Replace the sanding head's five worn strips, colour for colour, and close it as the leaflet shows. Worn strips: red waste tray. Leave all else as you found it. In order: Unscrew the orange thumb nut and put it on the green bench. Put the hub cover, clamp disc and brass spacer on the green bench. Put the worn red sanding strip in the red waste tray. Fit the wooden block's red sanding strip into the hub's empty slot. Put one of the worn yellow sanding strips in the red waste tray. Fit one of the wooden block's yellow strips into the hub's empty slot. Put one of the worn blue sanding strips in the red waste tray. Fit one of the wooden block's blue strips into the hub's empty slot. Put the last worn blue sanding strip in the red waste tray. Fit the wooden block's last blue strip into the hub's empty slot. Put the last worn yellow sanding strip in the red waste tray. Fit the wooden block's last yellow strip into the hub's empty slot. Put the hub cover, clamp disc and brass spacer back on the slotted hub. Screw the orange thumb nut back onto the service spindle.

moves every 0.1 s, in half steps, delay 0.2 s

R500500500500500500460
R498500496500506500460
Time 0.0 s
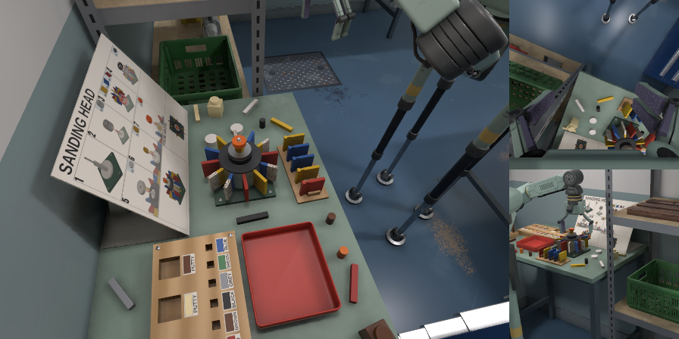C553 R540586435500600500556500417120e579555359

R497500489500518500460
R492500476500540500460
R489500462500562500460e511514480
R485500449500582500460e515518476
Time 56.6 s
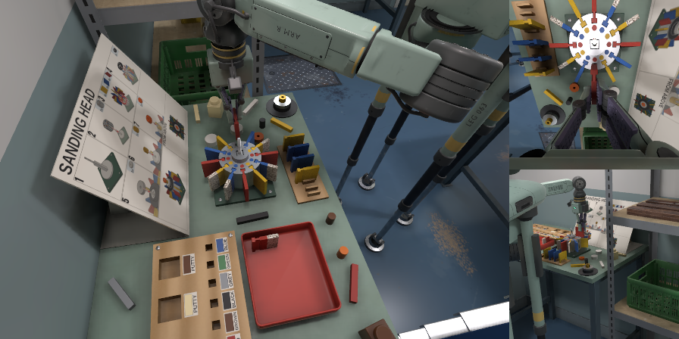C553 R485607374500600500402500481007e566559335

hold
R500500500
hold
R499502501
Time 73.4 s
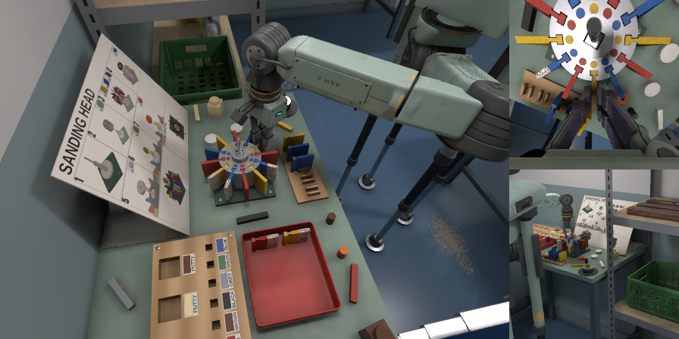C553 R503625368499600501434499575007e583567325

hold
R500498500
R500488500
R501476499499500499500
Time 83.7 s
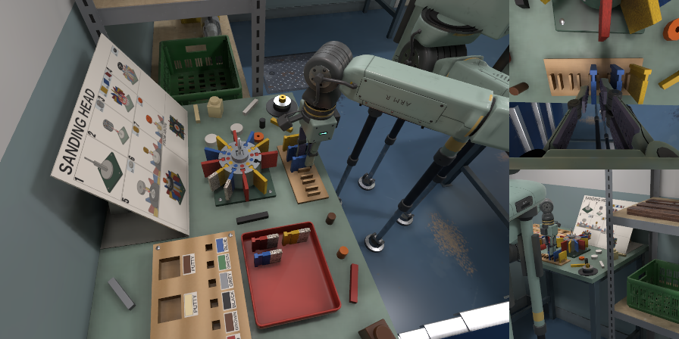C553 R530630362500600500479500598011e611572321

hold
hold
hold
R500498500
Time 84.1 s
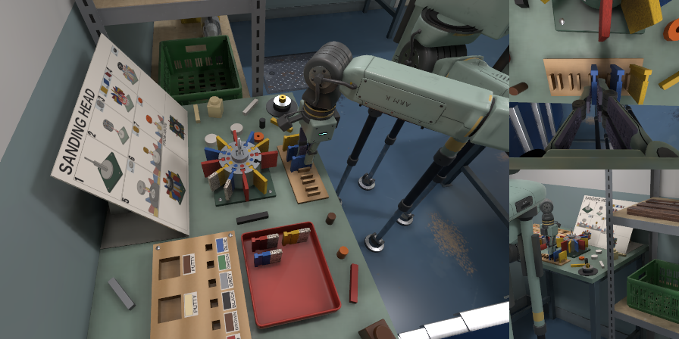C553 R530630362500600500478500598007e611572321

R500490500
R500476500
R499452499
R496430499500502500500
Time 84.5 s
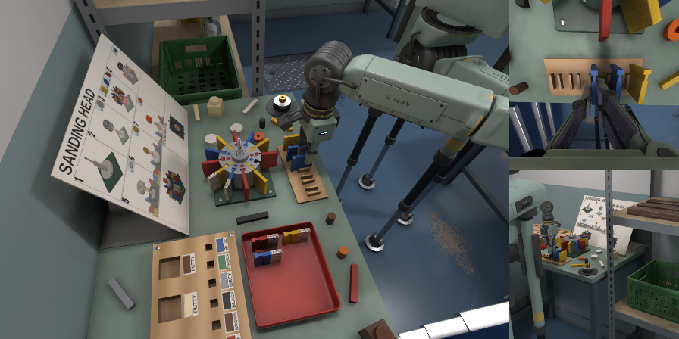C553 R530629362500600500478500598007e611570321

R486416492500510500500
R473414485500518500500
R453428477500530500500e452488504
R436452469499542499500
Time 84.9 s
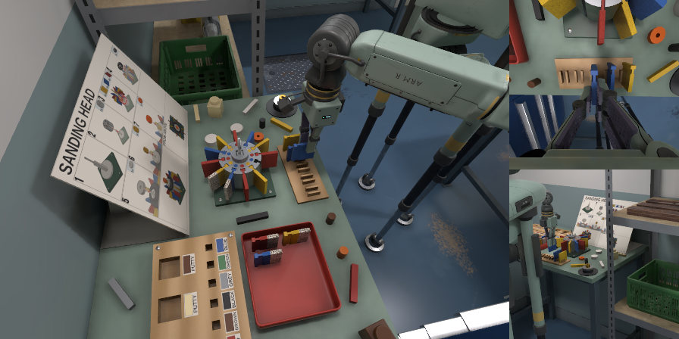C553 R528614360499600500483500599007e609564323

R424474464499550499500
R424490461500550500500
R436506466499542501500
R454518476499530501500
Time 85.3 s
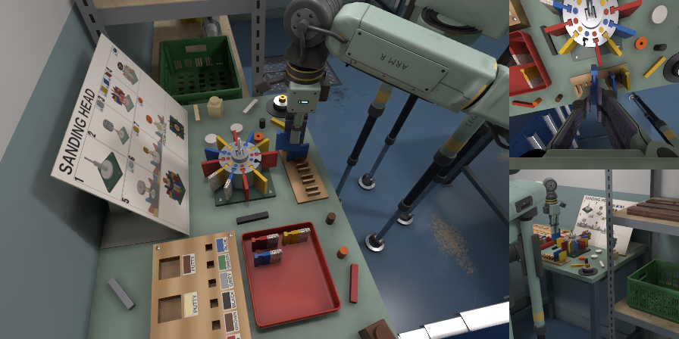C553 R515604354501600500513500599007e595566323

R474524489499516501500
R490524496
R499516499499502501500
hold
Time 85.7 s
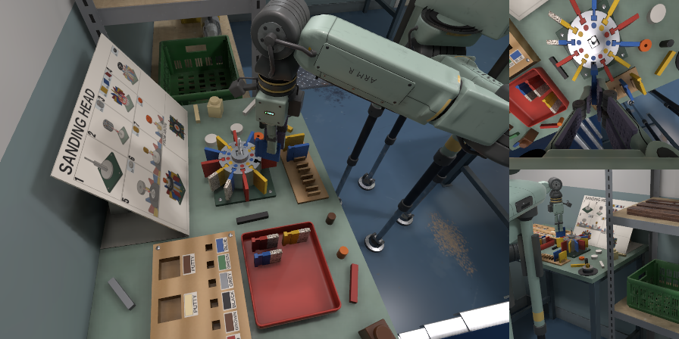C553 R507608350501600500531500595007e590569323

hold
hold
hold
R501504501501500501500
R501506501
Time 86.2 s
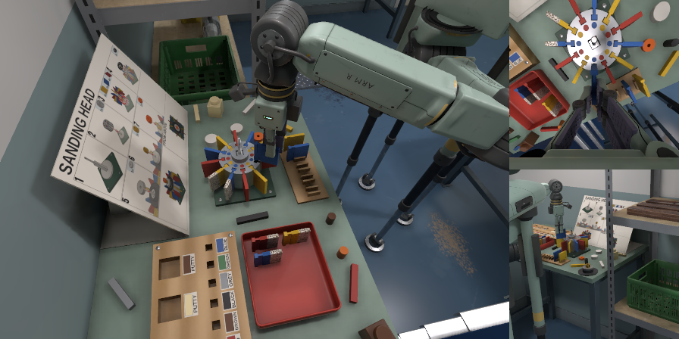C553 R507609350500600500532500595007e590569323

R500508500500500503500
R500508500
R500508500
R500508500
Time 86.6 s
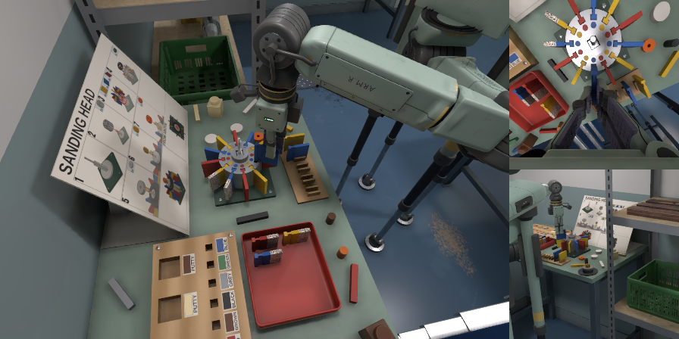C553 R507611350499600500532500595007e591570322

R500508500
R500508500
hold
hold
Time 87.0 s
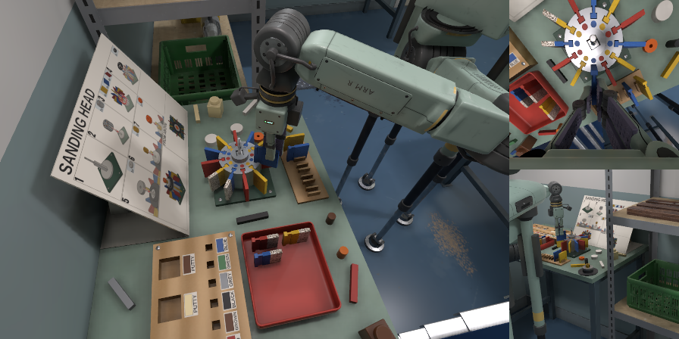C553 R507612350498600500532501595007e591571322

hold
R500512500
R500528500
R500546500
R500552500
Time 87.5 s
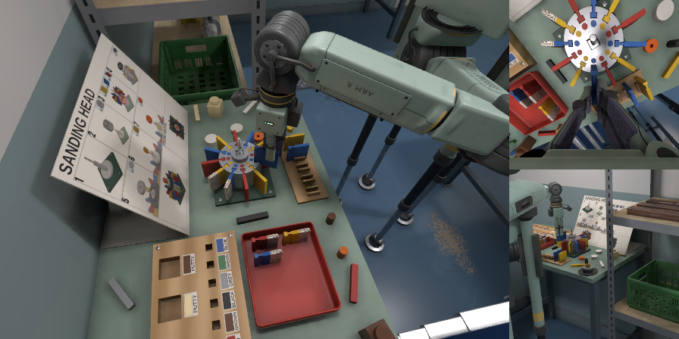C553 R507614350499600500532501595007e592572322

R500546500
R500530500
R500514500
R500504500500500500515
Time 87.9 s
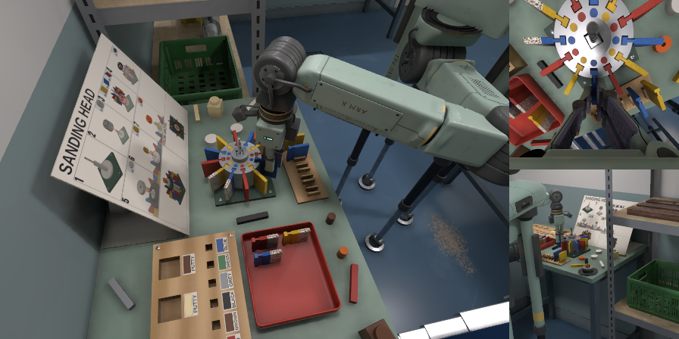C553 R507624350499600500532501595007e592577321

hold
hold
hold
hold
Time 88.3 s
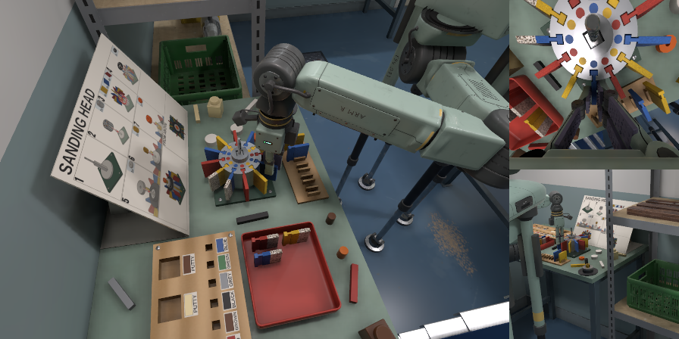C553 R507625350499600500532500595016e592577321

hold
R500498500
R500488500500500497500
R500474500
R500462500500502497500
